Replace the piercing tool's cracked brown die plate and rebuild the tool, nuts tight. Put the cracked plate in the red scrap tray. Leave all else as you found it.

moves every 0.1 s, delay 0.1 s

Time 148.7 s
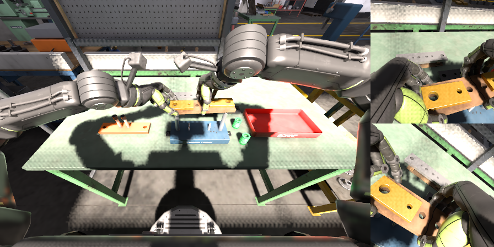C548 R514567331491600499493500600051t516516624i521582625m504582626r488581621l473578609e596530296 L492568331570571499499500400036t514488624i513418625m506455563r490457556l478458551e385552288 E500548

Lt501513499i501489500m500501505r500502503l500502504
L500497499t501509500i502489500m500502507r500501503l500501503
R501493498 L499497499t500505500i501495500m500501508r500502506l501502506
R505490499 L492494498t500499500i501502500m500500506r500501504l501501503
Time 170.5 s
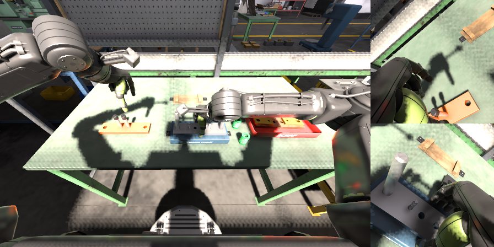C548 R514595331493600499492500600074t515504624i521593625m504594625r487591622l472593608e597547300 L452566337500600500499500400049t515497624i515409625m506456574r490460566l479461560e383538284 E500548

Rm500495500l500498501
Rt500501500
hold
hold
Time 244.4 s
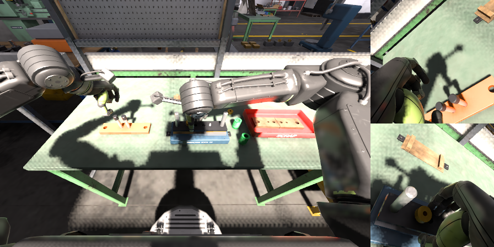C548 R506588332500600500522500598040t515519624i521574625m504573625r488575621l473578609e575536308 L434576340500600500499500400031t516484607i516421608m506457574r490459566l478461560e373547271 E500548

R468499497m500501500e468498507
R486499486e486496502
R505498486e502497499
R516499491e514501498
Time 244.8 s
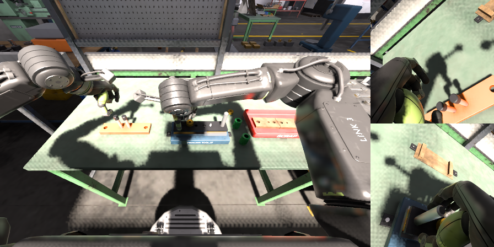C548 R496588330500600500522500598041t515519624i521575626m504575625r488579622l473578609e569535309 L434577340500600500500500400031t516484607i516421608m506457574r490459566l478461560e374547270 E500548

R520500493r500494500e517501497
R520500493r500493500e517500496
R520500493m499494499e517501496
R519500495i500498499m499493499r499500500e517502496
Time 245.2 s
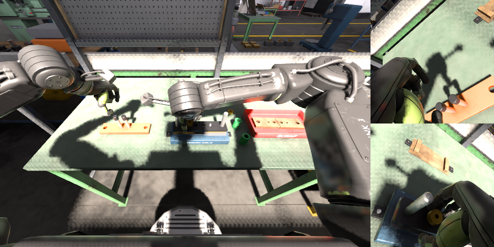C548 R503588328500600501522499598045t515519624i522578626m504579626r488574622l473578609e575535308 L434577339500600500499500400031t516484607i516421608m506457574r490459566l478461560e374547270 E500548

R515500504i499494499m500494499r500501500e514500496
R507500513i499492499m500499500r500502500
R484499515m500501500
R463500510i500499500
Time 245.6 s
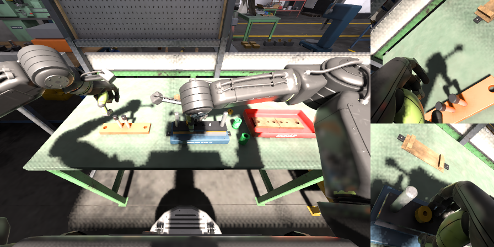C548 R506588332500600500522500598039t515519624i521574625m504573625r488575622l473578609e575535308 L434576340500600500500500400031t516484607i516421608m506457574r490459566l478461560e373547271 E500548

R468500497i500502500
R486499486i500502500m500501500
R505498486
R516498491
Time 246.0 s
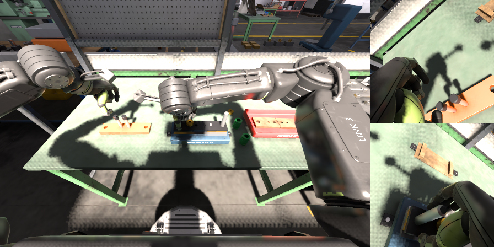C548 R496588330500600500522500598041t515519624i521575625m504575625r488579622l473578609e568535310 L434577340500600500500500400031t516484607i516421608m506457574r490459566l478461560e374547271 E500548

R520499493r500494499
R520500493r500493499
R520500494m499494499e518497495
R519500496m500492499r500499500
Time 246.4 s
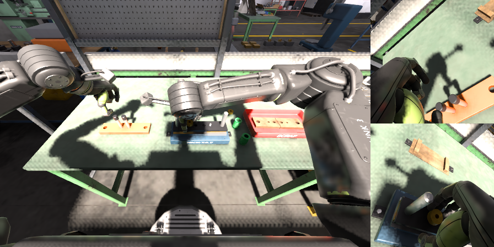C548 R503588328500600501522500598045t515519624i522578626m504580626r488574621l473578609e575535308 L434576339500600500499500400031t516484607i516421608m506457574r490459566l478461560e374547270 E500548

R516500503i499495500r500501500
R508500512i499493500m500499500
R484499515m500501500
R462500511i500499500
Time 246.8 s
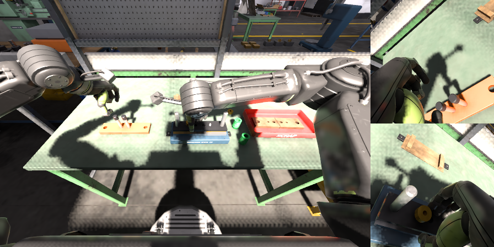C548 R507588331500600500522500598040t515519624i521574626m504573625r488575621l473578609e576535308 L434576340500600500499500400031t516484607i516421608m506457574r490459566l478461560e373547271 E500548

R467499498i500501500m500501500
R487499486
R506498485501500501500
R516499491
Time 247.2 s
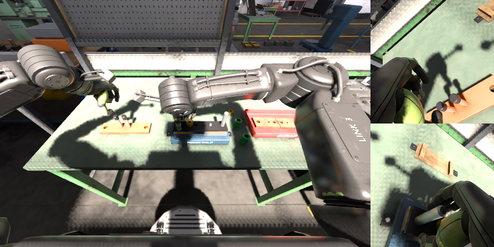C548 R496588330500600500522500598040t515519624i521574626m504574625r488579622l473578609e569536310 L434577340500600500500500400031t516484607i516421608m506457574r490459566l478461560e374547270 E500548

R520500493
R520500493r499493499e517498496
R520500493m499494499e517497495
R519500495m500493499r500499500
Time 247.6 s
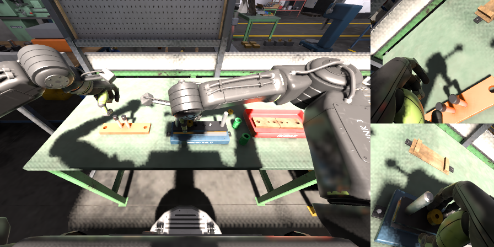C548 R503588328499600501522499598045t515519624i522578626m504579626r487574621l473578609e576535308 L434577339500600500499500400031t516484607i516421608m506457574r490459566l478461560e374547270 E500548

R516500504i499494499m500495499r500501500
R507500513i499492499m500499500
R483499515m500501500r500501500
R463499510i500500501
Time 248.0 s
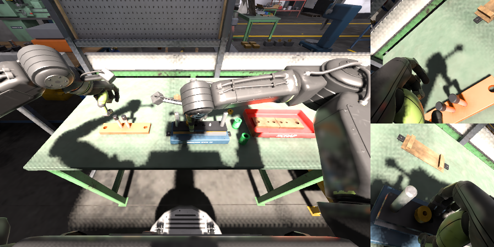C548 R506588332500600500522500598039t515519624i521574625m504573625r487575621l473578609e575536308 L434576340500600500500500400031t516484607i516421608m506457574r490459566l478461560e373547271 E500548

R468499497i500502500
R487499486
R505499486
R516499491e512496497
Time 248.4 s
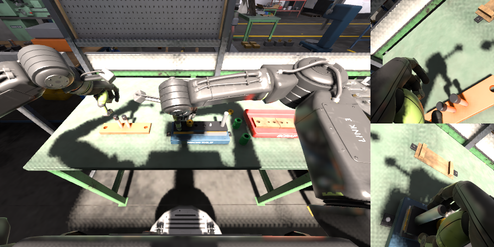C548 R496588330500600500522500598041t515519624i521575625m504575625r487579622l473578609e569536310 L434577340500600500500500400031t516484607i516421608m506457574r490459566l478461560e374547270 E500548

R520499493r500494500
R520499493r500493500
R520500494m499494499r500497500
R519500496i500498500m499492499r500501500
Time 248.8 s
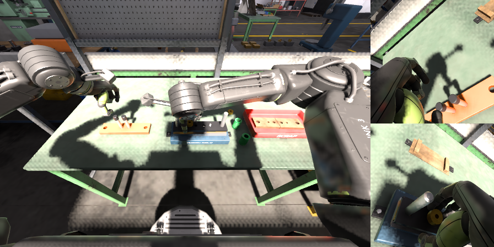C548 R503588328499600501522499598045t515519624i522578625m504580626r487574622l473578609e576535308 L434577339500600500499500400031t516484607i516421608m506457574r490459566l478461560e374547270 E500548

R516500503i499494500
R507500512i499493500m500499500
R483500515m500501500
R463499511i500500499m500502500
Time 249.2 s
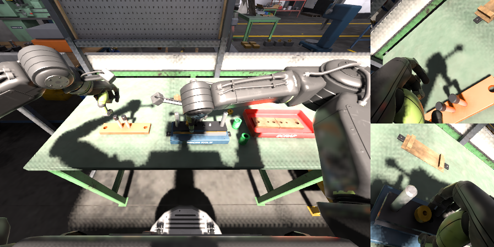C548 R506589332500600500522500598039t515519624i521574625m504573625r487576622l473578609e576536308 L434576340500600500499500400031t516484607i516421608m506457574r490459566l478461560e373547271 E500548

R468499498i500501500
R486499486e485496502
R505499485
R516498490
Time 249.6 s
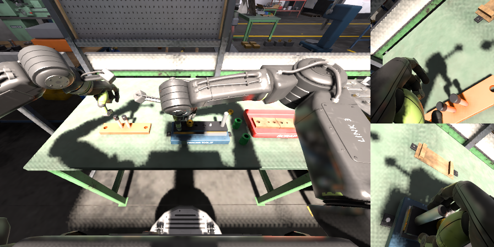C548 R496589330500600500522500598041t515519624i521575625m504575625r487579622l473578609e569535310 L434577340500600500500500400031t516484607i516421608m506457574r490459566l478461560e374547270 E500548

R520499493r500494499
R520500494m500497500r500493499
R520500494m500493499
R519500495m500492499r500499500
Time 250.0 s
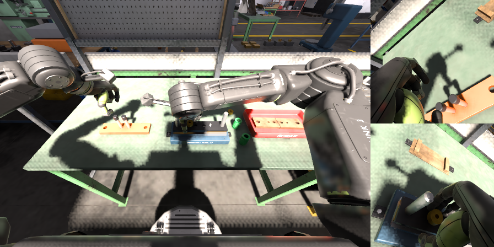C548 R503589328499600501522499598044t515519624i522578626m504579626r487574621l473578609e576536308 L434577339500600500499500400031t516484607i516421608m506457574r490459566l478461560e374547270 E500548

R516500503r500501500
R511500512i499493499m500499500
R506499511m500502500
Ri500499500
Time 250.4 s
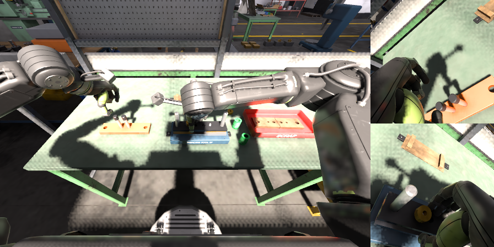C548 R508589331500600500522500598039t515519624i521574625m504573625r487575621l473578609e580537307 L434576340500600500499500400031t516484607i516421608m506457574r490459566l478461560e373547271 E500548

Ri500501500
hold
R498499499i500501500
R479499503e477497506
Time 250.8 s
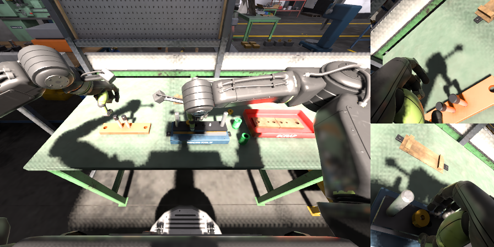C548 R508589331500600500522500598041t515519624i521575625m504575625r487575621l473578609e579537307 L434577340500600500500500400031t516484607i516421608m506457574r490459566l478461560e373547271 E500548

R461499506e460497510
R468499497e467498507
R487499486
R505499486
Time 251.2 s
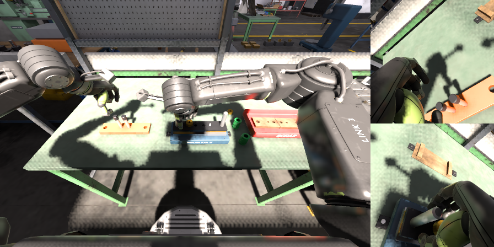C548 R496589331500600500522500598041t515519624i521575625m504575625r487575621l473578609e568535310 L434577340500600500500500400031t516484607i516421608m506457574r490459566l478461560e374547270 E500548

R515499491
R520499493r500494500
R520500493r500494500
R520500494m499494499
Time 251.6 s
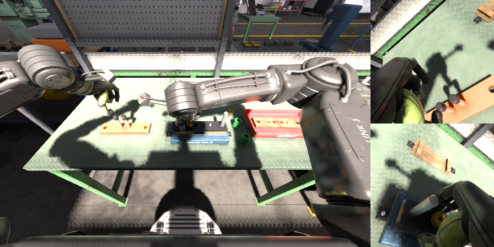C548 R501588328499600501522499598044t515519624i521575625m505581626r488576622l473578609e574536308 L434576339500600500499500400031t516484607i516421608m506457574r490459566l478461560e374547270 E500548

R519500496m499492499r500500499
R516500503i499495500r500501500
R507500512i499493500m500499500
R483500515m500501500e482498505
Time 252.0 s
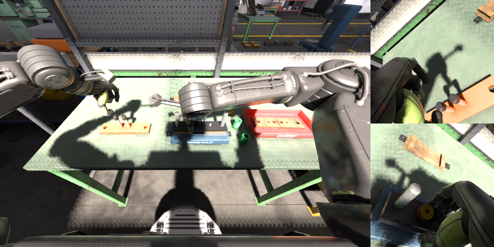C548 R507589329500600500522500598040t515519624i521576625m503573625r488575621l473578609e579537307 L434576340500600500499500400031t516484607i516421608m506457574r490459566l478461560e373547271 E500548

R463500511i500499500m500502500
R468499498i500501500
R486499486
R505498485
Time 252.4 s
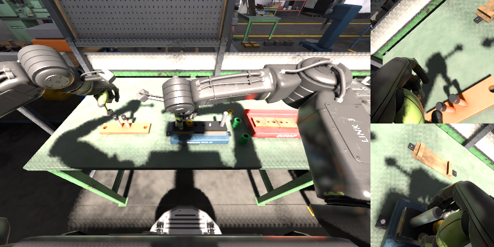C548 R496589332500600500522500598040t515519624i521574626m504575625r488575622l473578609e568536310 L434577340500600500500500400031t516484607i516421608m506457574r490459566l478461560e374547270 E500548

R516498491
R520499494r500494499
R520500493r500493499
R520500493m500494499
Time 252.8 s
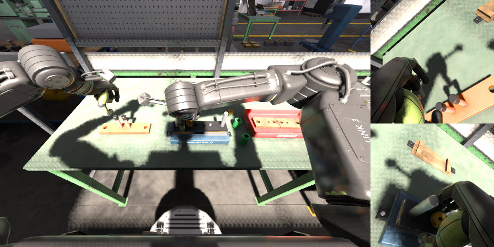C548 R501589328499600501522499598043t515519624i521575626m504580626r488576622l473578609e574536308 L434577339500600500499500400031t516484607i516421608m506457574r490459566l478461560e374547270 E500548

R519500495m500493499r499500500
R516500504i499494499m500494499r500501500
R507500513i499492499m500499500
R483500515m500501500e482498505
